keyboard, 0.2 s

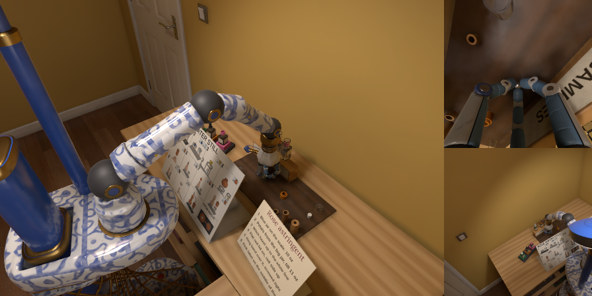R 150 954 867, 0 100 0, 82 0 58, 9, tips 0 -12 147, 11 6 146, -11 6 147. Base. Camera 978, -3 68 74, 100 4 0

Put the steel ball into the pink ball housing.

> x9 thumb 0 2 -1 index -1 -1 -1 middle 1 -1 -1
